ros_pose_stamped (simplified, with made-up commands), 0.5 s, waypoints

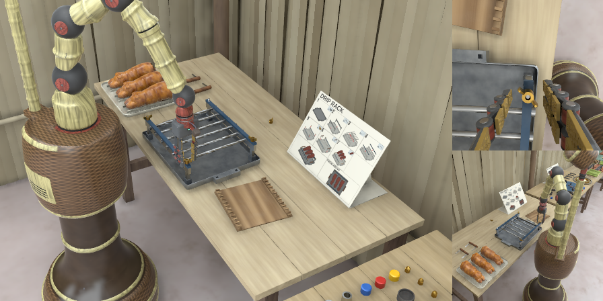R 233 -395 133, 0 0 -100, -97 23 0, 48. Base. Camera -1038 -1673 1462, 62 53 -58, 65 -76 0
pose: {position: {x: 0.2330, y: -0.3947, z: 0.1331}, orientation: {x: -0.620, y: 0.785, z: 0.000, w: 0.001}}
gripper: {position: 0.0482}
base: {forward: 0.0000, left: 0.0000, turn_left: 0.000}

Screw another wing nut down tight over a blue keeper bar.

pose: {position: {x: 0.2327, y: -0.3944, z: 0.1332}, orientation: {x: -0.626, y: 0.779, z: -0.003, w: 0.001}}
gripper: {position: 0.0083}
base: {forward: 0.0001, left: 0.0003, turn_left: 0.000}
